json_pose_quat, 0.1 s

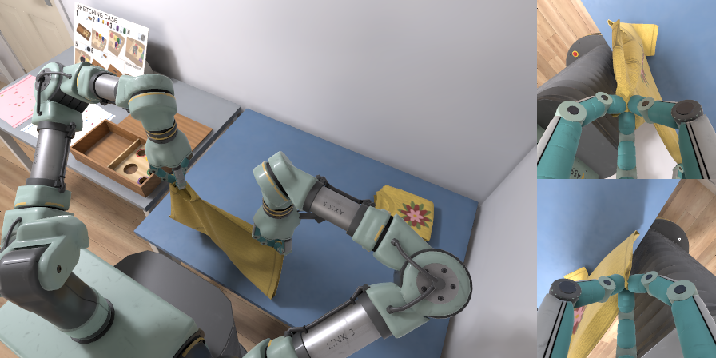R 354 -143 304, 0 0 -100, -100 -1 0, 2, tips 0 -10 143, 7 5 143, -7 4 143. L 346 117 371, 0 0 -100, 100 0 0, 3, tips 0 10 143, 7 -4 143, -9 -5 143. Base. Camera 27 -304 1016, 53 30 -79, 51 -86 1
{"right": {"position": [0.354, -0.143, 0.304], "rotation": [0.001, -0.710, 0.704, -0.001], "gripper": 0.002, "thumb": [0.000, -0.010, 0.143], "index": [0.007, 0.005, 0.143], "middle": [-0.007, 0.004, 0.143]}, "left": {"position": [0.346, 0.117, 0.371], "rotation": [0.001, -0.706, -0.708, 0.001], "gripper": 0.003, "thumb": [0.000, 0.010, 0.143], "index": [0.007, -0.004, 0.143], "middle": [-0.009, -0.005, 0.143]}, "base": [0.000, 0.000, 0.000]}

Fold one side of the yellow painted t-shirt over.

{"right": {"position": [0.348, -0.143, 0.332], "rotation": [0.000, -0.710, 0.704, 0.000], "gripper": 0.013, "thumb": [0.000, 0.007, 0.132], "index": [-0.015, -0.009, 0.124], "middle": [0.015, -0.009, 0.124]}, "left": {"position": [0.343, 0.117, 0.400], "gripper": 0.012, "thumb": [0.000, -0.007, 0.132], "index": [-0.016, 0.009, 0.125], "middle": [0.015, 0.009, 0.125]}}
